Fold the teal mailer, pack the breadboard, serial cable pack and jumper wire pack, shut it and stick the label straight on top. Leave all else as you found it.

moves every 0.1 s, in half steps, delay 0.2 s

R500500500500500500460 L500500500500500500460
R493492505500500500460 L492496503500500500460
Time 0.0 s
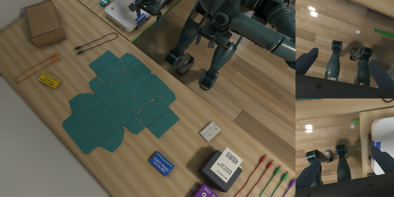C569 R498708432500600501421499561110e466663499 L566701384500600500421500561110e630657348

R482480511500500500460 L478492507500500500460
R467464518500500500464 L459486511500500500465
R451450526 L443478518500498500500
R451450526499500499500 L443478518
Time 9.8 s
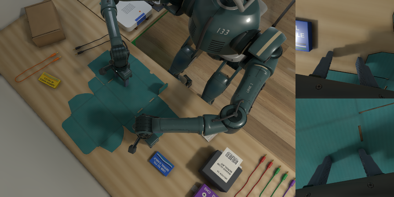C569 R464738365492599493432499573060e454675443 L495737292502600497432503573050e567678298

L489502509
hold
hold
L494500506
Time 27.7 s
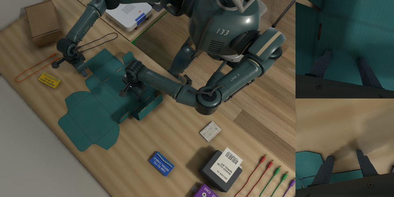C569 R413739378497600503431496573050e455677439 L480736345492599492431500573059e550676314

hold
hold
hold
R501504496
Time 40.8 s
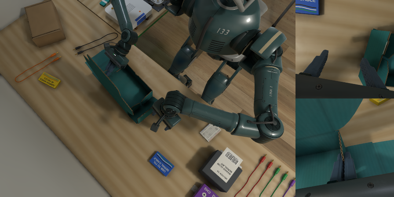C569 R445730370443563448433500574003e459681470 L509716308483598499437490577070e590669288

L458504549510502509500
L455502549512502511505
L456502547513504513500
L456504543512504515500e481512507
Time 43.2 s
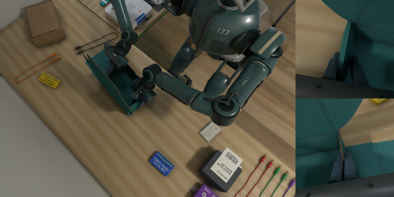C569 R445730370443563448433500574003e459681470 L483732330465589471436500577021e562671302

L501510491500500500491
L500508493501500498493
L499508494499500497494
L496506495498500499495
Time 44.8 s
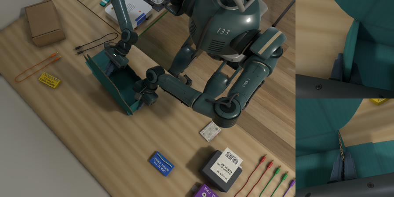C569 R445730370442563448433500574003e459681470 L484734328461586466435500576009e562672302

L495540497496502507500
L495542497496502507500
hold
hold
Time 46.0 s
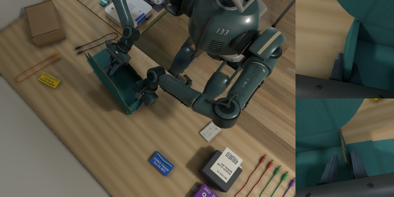C569 R449727374444566450433500574028e459680472 L483734328459585466437500577009e563672301

R508448517522506474500
R496452524523502472500
R476468542521500473500
R455486559520500475491
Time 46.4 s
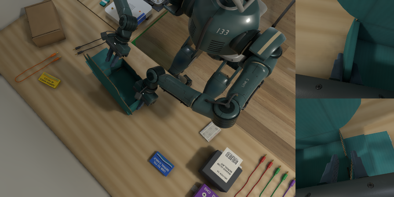C569 R451714379456583464436500577028e459672472 L483734328459585466436500576009e563672302

R439502572520500475500
R434516576520500477491
R432534572520500477494
R432548565521500476500e502504504
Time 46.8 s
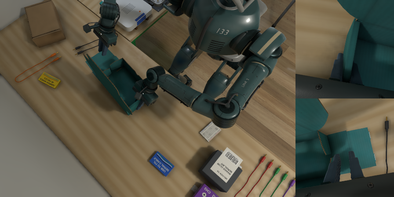C569 R439713394473594478436500577015e463672480 L483734328459585466436500576009e563672302

R436560558522500474500e495500489
R445566550523500477500
R461574536521500483500
R477576523518500488500
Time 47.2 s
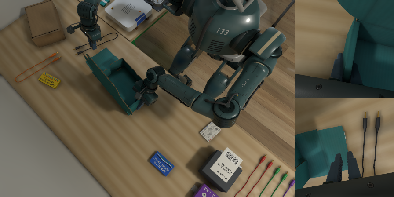C569 R426725407492599493436500577013e462673478 L483734328460585466435500576009e563672302

R491562506512500493500
R501542496
R508522488
R513510485
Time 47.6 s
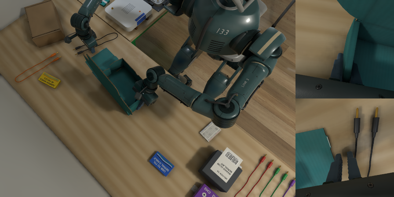C569 R423738409498600503436497577013e460676474 L483734328460585466435500576009e562672302

R514506483
R511508483
R508508488
hold
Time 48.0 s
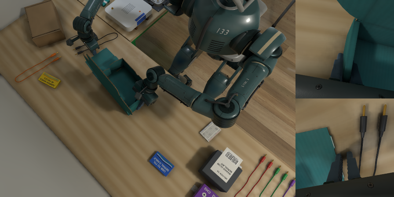C569 R425739408497600503436496577011e459676473 L483734328460585466435500576009e562672302

hold
R506504492498500499500
R506500494
R506492494
R506484494
R507474490
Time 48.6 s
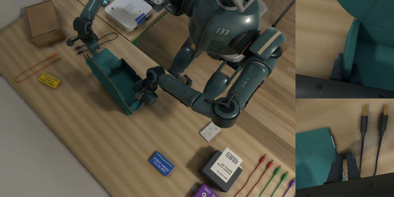C569 R425739408497600504437495577012e459676473 L483734328460585466436500576009e563672301

R512468486
R517462478
R526460469
R534464458
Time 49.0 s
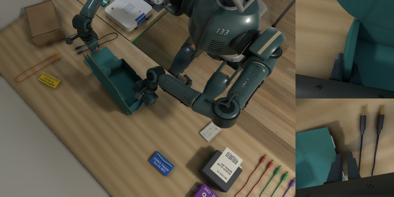C569 R426734407497600504437495577011e459675473 L483734328460585466436500576009e563672301

R542474449498500496519
R545494444
R544516445498498496534e491496467
R529518464
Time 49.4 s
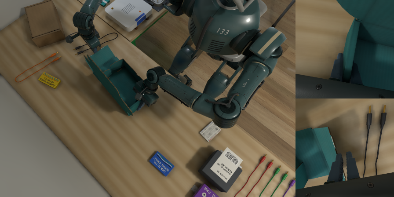C569 R432725399497600503437496578020e457672467 L483734328460585466436500576009e563672301

R515516481497500501521
R494512508
R477508530494500501500
R470516540491500503500
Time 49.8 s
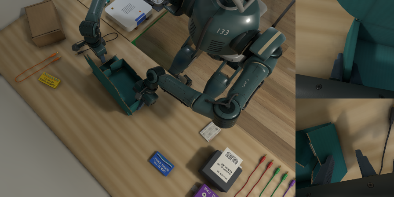C569 R437728393498600502437497577054e457672465 L483734328460585466436500576009e563672301

R474530538489500505500
R483538525491500506500
R494538513493500507500
R502530501
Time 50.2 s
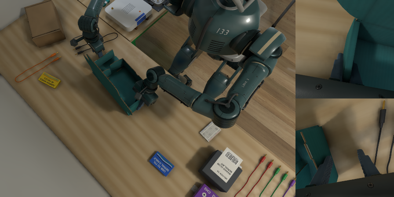C569 R432733401495600496437500578054e460675474 L483734328460585466436500576009e563672301

R506522494498500503500
R509512487
R510506485498500503500
R511500483498500503500
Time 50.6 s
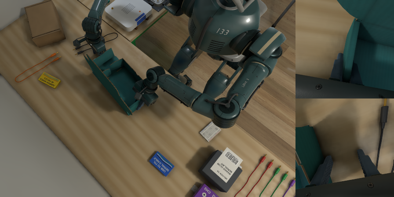C569 R433738401492599493437500577054e460676475 L483734328460585466436500576009e563672301

R513496485
R512486486497500501500
R511476483
R513468480
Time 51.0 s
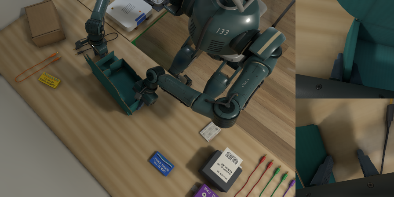C569 R434738399489599492437499578052e460676475 L483734328460585466436501576009e563672301

R520464475
R526462469
R533462462
R537466455e492478473
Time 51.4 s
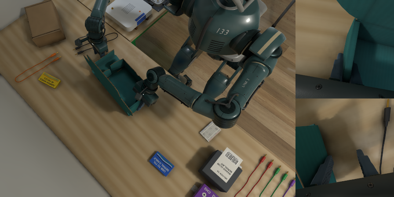C569 R435731397488599493438498578051e460674473 L484734327460585466435501576009e563672301

R539478454e490484469
R532492464e491492470
R517492478e495494482
hold
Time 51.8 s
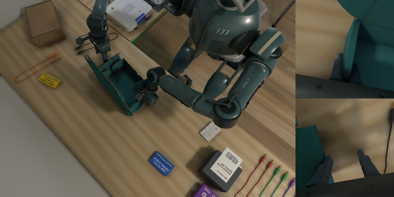C569 R442723389489599491437500578054e458671467 L483734328460585466435500576009e563672301

hold
hold
hold
hold
R499500497
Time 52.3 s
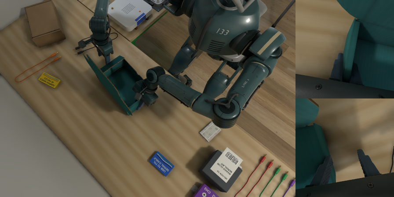C569 R444722387489599491437500578054e458671467 L483734328460585466436500576009e563672301

hold
R499500497
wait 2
R495496504497500498500
R493490507494498494514
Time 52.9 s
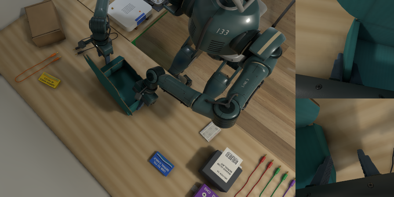C569 R444722387489599491437500578054e457671466 L483734328460585466435500576009e563672301

R493484507486498488500
R493480503480496484514
R504486491473496482500
R517494475473496482503
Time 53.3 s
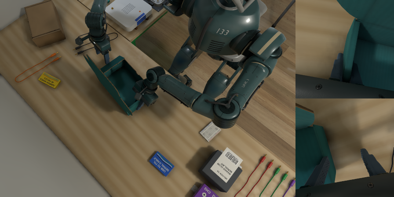C569 R442720388495599484436509576072e458671469 L483734328460585466435499576009e563672301

R523504462477496487500
R526510457481496492497
R526512457487498498500
R527512460492500502493
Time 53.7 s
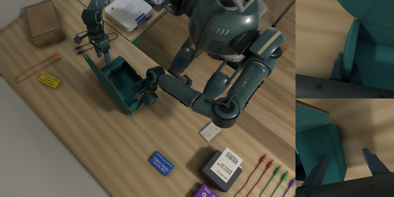C569 R447719381508593465436532570073e460674473 L483734328460585466435500576009e563672302

R526508465497500505500
R526506469500500507494
R518510476503502509500
R510516482505504513492
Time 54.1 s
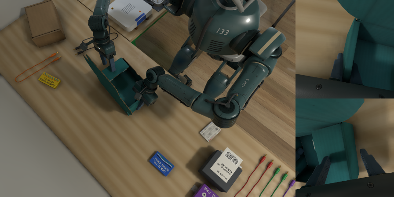C569 R453721373504592462435532569059e458674469 L483734328460585466435500576009e562672302

R500522490509506518500
R492528494512508525494e494490474
R488534497513508528500
R489536495511508527494
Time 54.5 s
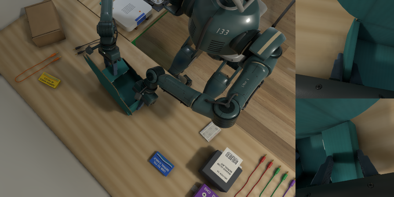C569 R453724371492594467434520572049e457674465 L483734328460585466435500576009e562672302

R485534497506508523500
R487532498502504518492
R484530502498504513500
R487528505495502511490
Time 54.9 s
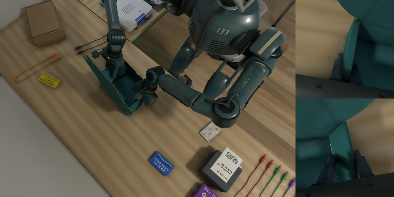C569 R451730370472592474436503577038e456673459 L483734328460585466435500576009e562672302

R486522510497500508487
R486518510498500503490
R487514508499500502490
R490512508500502500490
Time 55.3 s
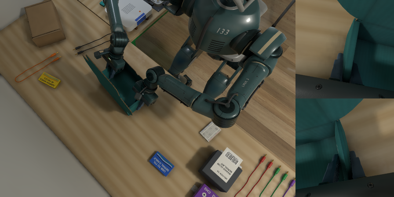C569 R448734371465589471436500577021e456675460 L483734328460585466435500576009e562672302

R492508504500502500492
R493508503502502501494
R493506503502502501495
R494506501500502500495
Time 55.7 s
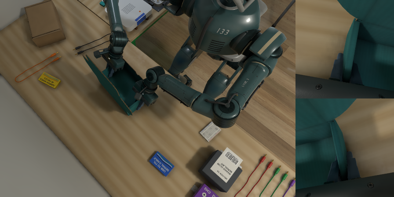C569 R448734372465589471436500577010e456676462 L483734328460585466435500576009e562672302

R494506501500502500495
hold
hold
R494508501500504500506
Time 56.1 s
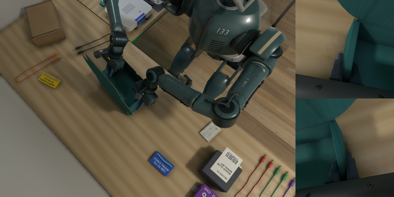C569 R448734372465589471436500577009e456676462 L483734328460585466435500576009e562672302

R494512501497504501500
R493516500495502504500
R493522500496502507506
R493528500496502507500
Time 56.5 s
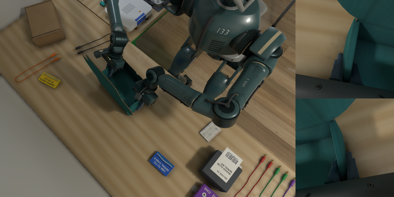C569 R447735372464588470436500577009e456676462 L483734328460585466435500576009e562672302

R494530498495502504500
R494534498495502504500
R493540500494502506500
R493542500496502507506
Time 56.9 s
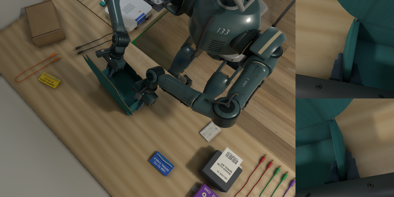C569 R447735372460585467436500577010e456677463 L483734328460585466435500576009e562672302

R493544500496500507500
R493542500496500507506
hold
hold
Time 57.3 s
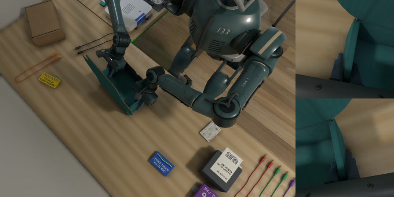C569 R447736372459585466437500577010e456677463 L483734328460585466435500576009e562672302

hold
R494538501
R494532501
R496524499498500503500
R498516499499500502500
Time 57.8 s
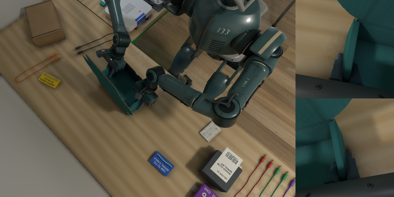C569 R447736372459585466437500577010e456677463 L483734328460585466435500576009e562672302

R498512499
R498508499499500502500
hold
hold
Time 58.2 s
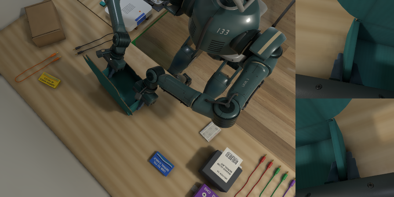C569 R447736372459585467437500577010e456677463 L483734328460585466435500576009e562672302

B500500501
B503496511
B507488528
B511481545
B513477555
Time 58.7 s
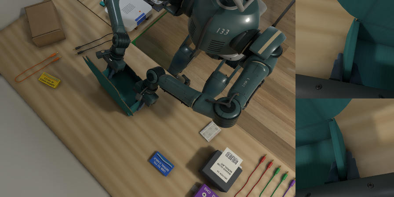C569 R446736368461585465434500575010e452677459 L484734325462585464432500573009e564672302

B514477556
B512481547
B508487532
hold
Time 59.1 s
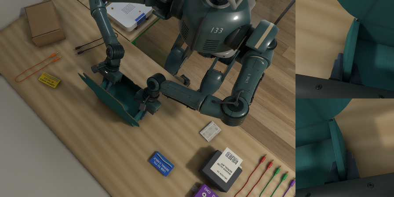C569 R444736351466585460424500564010e439677445 L488734315467585459422500563009e570672303

hold
R500500500500500500520 L500500500500500500521 B500500500
R501496501 L500498500
R500492500 L500492500
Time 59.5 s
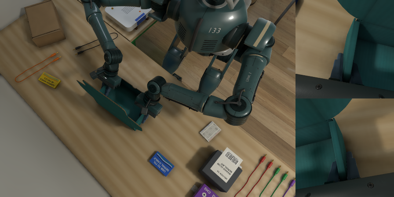C569 R444736347468585459421500561010e433677438 L489734312469585458420500559009e572672303

R499484501 L503484500
R503472506 L504472504
R509462513 L509460513
R513452520501500499500 L516452520501500499500
